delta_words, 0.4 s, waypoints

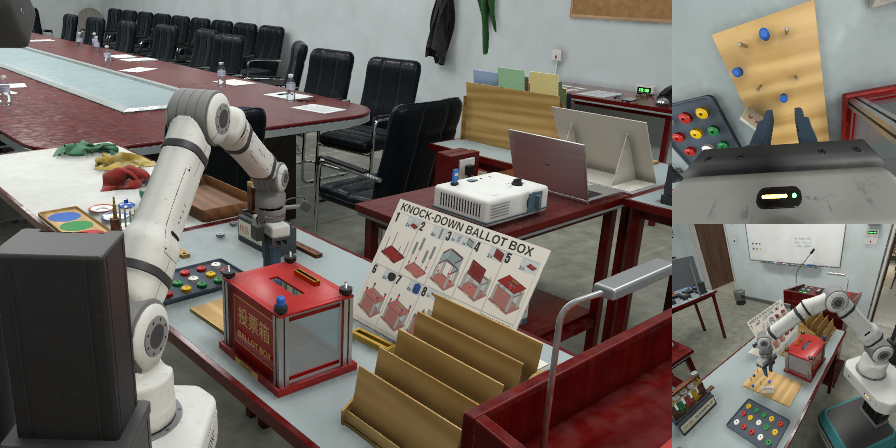R -142 656 1592, 0 100 0, 50 0 -86, 30. Base. Camera 755, 1 32 95, 100 -2 0

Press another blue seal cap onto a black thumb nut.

R down 34 away 2 ccw 1 B500500500
